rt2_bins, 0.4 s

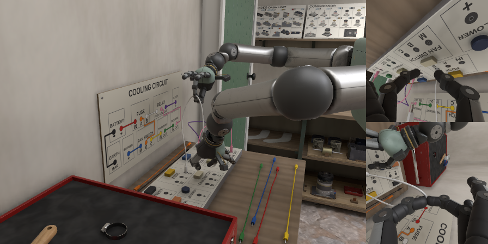R 645 58 332, 11 90 -41, 5 41 91, 0, tips 0 -9 128, 23 77 145, 0 6 131, -23 77 145. L 591 109 99, 28 -48 -83, 78 62 -9, 24, tips 0 22 145, 23 -102 129, 0 -20 147, -23 -100 132. Base. Camera 381 1023 544, 29 -91 -29, -95 -30 1

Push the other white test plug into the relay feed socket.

0 129 128 128 128 128 128 255 128 128 128 128 128 128 128 128 128 128 128 128 126 117 147 129 128 143 206 128 128 128 128 128 128 128 128 128 128 130 129 128 128 128
